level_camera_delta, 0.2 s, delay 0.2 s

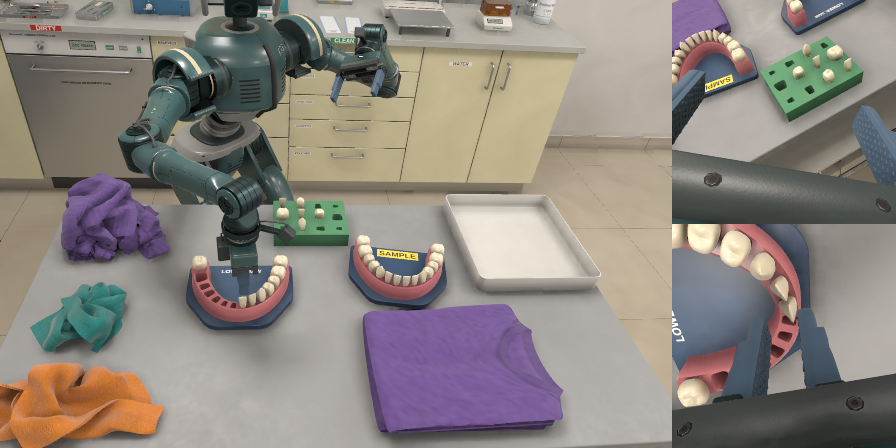R -124 759 747, 0 100 0, 23 0 -97, 22. L 92 594 1288, -24 44 -86, -81 39 43, 110. Base. Camera 870, 5 62 78, 100 -8 0

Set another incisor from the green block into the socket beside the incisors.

R523486575501504500502 L500500500 B500500500
